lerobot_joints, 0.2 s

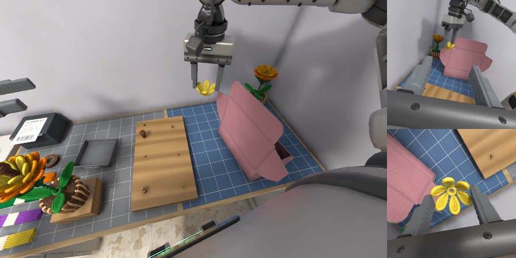R joints 112 47 -105 105 -74 88 -91, 428 -200 1051, -1 0 -100, 55 84 0, 54. L joints 34 57 -24 97 -32 71 -72, 429 183 1130, 1 -100 -2, -100 -1 0, 56. Torso joints 433. Base. Head -22 52. Camera 110 -29 1299, 57 -24 -78, -38 -92 0
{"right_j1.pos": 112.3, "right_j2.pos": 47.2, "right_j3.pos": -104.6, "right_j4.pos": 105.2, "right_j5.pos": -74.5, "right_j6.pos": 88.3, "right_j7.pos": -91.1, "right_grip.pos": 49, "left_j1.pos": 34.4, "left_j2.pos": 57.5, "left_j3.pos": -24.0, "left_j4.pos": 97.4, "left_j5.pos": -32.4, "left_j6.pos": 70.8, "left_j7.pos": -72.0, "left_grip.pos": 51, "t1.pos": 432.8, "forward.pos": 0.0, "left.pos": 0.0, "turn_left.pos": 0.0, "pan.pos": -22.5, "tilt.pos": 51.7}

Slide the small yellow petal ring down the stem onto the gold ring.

{"right_j1.pos": 111.8, "right_j2.pos": 49.5, "right_j3.pos": -104.3, "right_j4.pos": 97.2, "right_j5.pos": -75.8, "right_j6.pos": 91.0, "right_j7.pos": -101.8, "right_grip.pos": 45, "left_j1.pos": 34.4, "left_j2.pos": 57.5, "left_j3.pos": -24.1, "left_j4.pos": 97.4, "left_j5.pos": -32.5, "left_j6.pos": 70.7, "left_j7.pos": -72.0, "left_grip.pos": 51, "t1.pos": 432.8, "forward.pos": -0.2, "left.pos": 0.0, "turn_left.pos": 0.0, "pan.pos": -22.4, "tilt.pos": 51.6}
